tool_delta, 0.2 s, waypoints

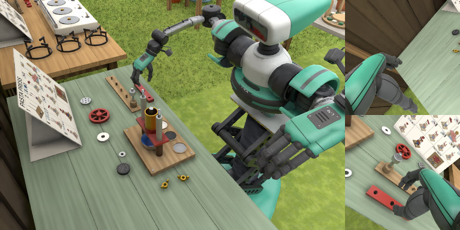R -116 747 1072, 0 100 1, -82 0 -58, 44, tips 15 17 124, 24 76 125, 7 77 125, -10 40 66, -22 39 59. L 240 407 335, 0 100 0, 97 0 23, 96, tips 15 12 123, 21 -106 124, 4 -106 125, -13 -107 122, -28 -104 102. Base. Camera 1592, 2 67 74, 100 -3 0

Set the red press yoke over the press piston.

R488495528500500507501t500500500r500500500l500500500 L500499500 B500500500
